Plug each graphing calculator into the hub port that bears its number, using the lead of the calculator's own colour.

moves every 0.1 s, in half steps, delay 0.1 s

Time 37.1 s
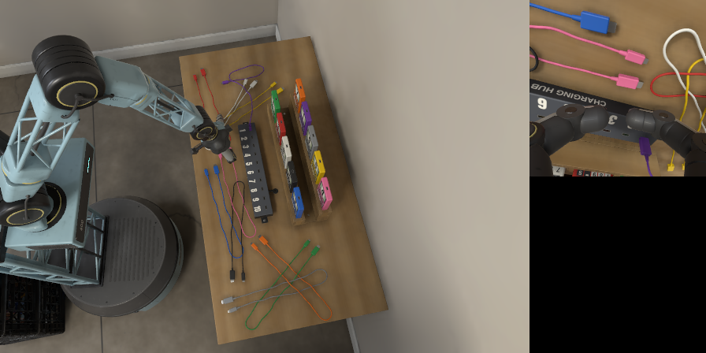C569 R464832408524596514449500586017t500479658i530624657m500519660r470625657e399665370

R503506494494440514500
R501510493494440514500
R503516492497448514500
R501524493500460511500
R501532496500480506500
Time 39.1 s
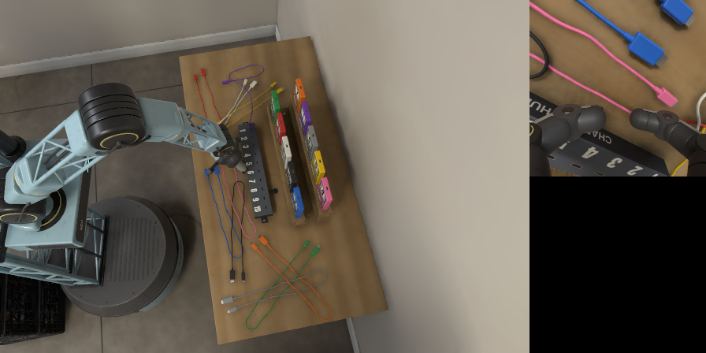C569 R467847400506598516427493568023t500476658i530624657m500522660r470625657e419678354

R500518500
R499512499
R500506500
hold
Rt500499501
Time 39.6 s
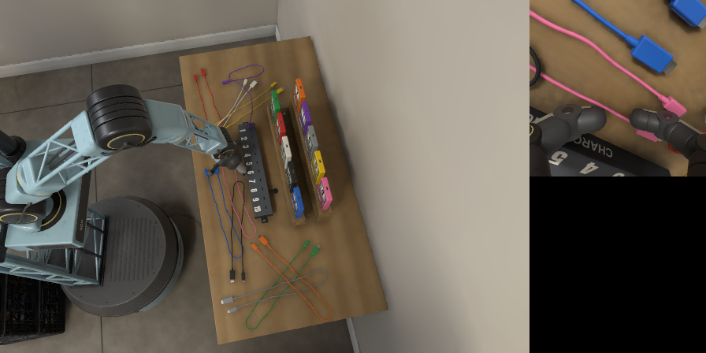C569 R468851400507598516427494568023t500476657i530624657m500522660r470625657e421681356

hold
Rt500498502
R497504500499500501500t500501502m500498500
R494504500497500503500t500504501m500495499
R490502499496500504500m500495500
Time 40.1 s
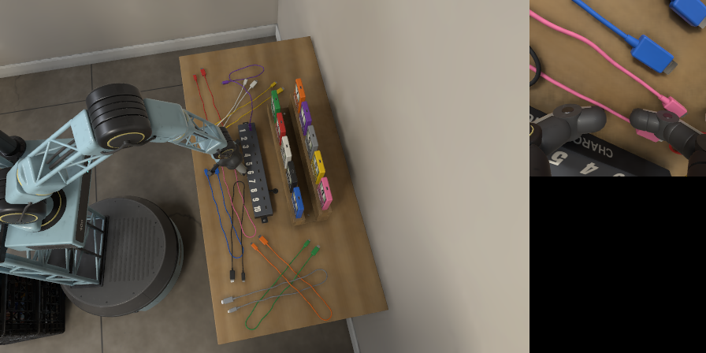C569 R468851400507599516427494568023t500476657i530624657m500522660r470625657e420681356

R484502499497498503500t500499501m500499500
R482502499499496501500t500501500i500499501m500497499r500498502
R480502500501492501500t500504498i500493506m500492496r500493506
R482502504501488501500t500507497m500487494r500493506
R486502508500480500500t500508497i500492506m500489495r500493506
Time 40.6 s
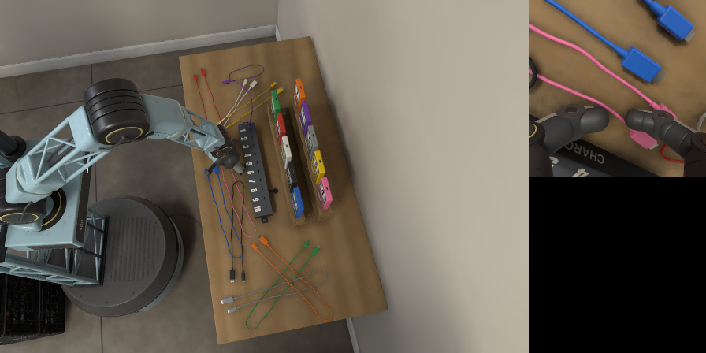C569 R463851400504599514424494565009t500481656i530621660m500513658r470621660e419680357

R492500514500474500500t500499502i500505495m500506504r500505496
R499500516500470500500m500512506e508508494
R503502514500470500500i500508494m500514507e508510494
R501502513500476500500m500511505e508510494
R501502507500484500500m500509504r500502498
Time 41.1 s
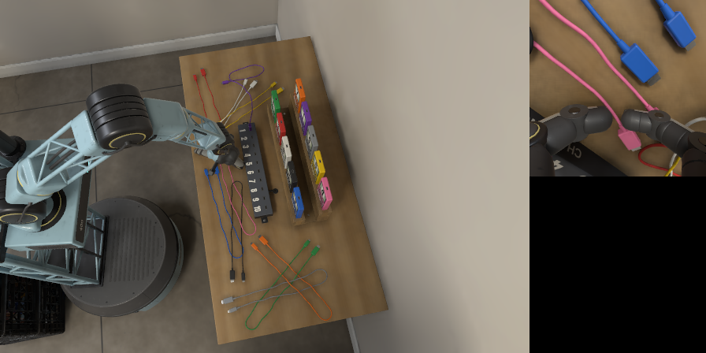C569 R462851403501599514411494546010t500482657i530624657m500515659r470623659e421681356

R501502504500492500500m500506503
Ri500499501m500504502r500502498
Rm500502502
Rm500501501
R499504501500498500500t500502499i500499501m500496498r500501499
R496504507500490500500t500505498i500496504m500491495r500498502
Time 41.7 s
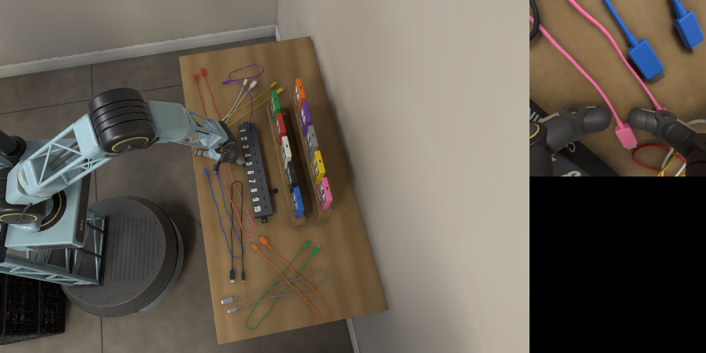C569 R463851404499599514408494539016t500481658i530625657m500521661r470623659e422682354

R493502513500484500500t500506497i500492507m500488494r500494505
R494500511500488500500t500505498i500492507m500492496r500491507
R499500504i500492507m500495499r500491507
Rt500502500i500492506m500498500r500494504
Rt500501501m500500502r500499501
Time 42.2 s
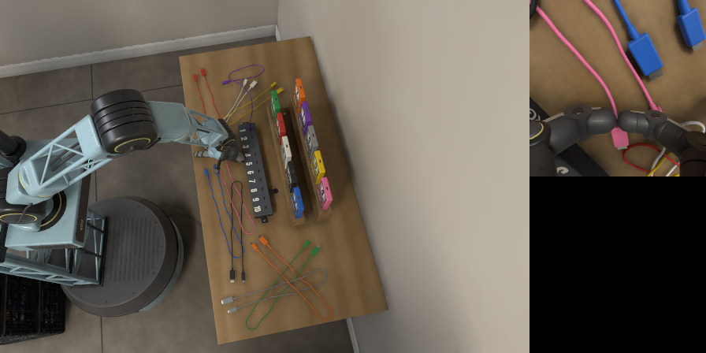C569 R461851406498599514405494531000t500486655i530616664m500510656r470611668e423683354

Rt500503500m500499501
Rt500504500m500497500r500498501
Rt500504499i500497502m500496499r500498501
Rt500504498i500496503m500495498r500498501
R501496499501500499500t500505498m500494498r500496503
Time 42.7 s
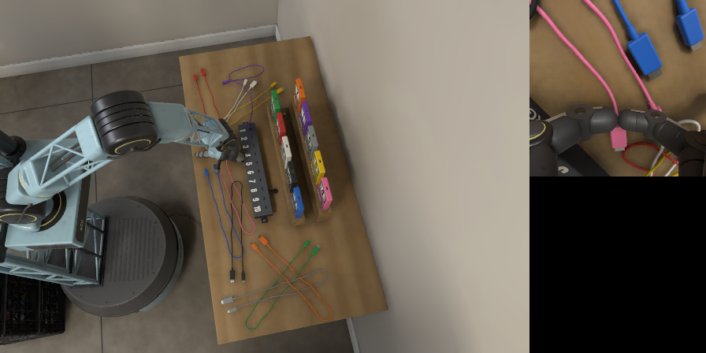C569 R461851406497599514405493531000t500488657i530612667m500510658r470608670e423683354

R501488499501500501500r500495503
R501482499503498506500i500497502r500497502
R501478501503498511500t500503498m500496498r500500499
R503476497503498514500t500502499i500501499m500498499r500501499
R503476500506498514500t500503499i500502498m500497499
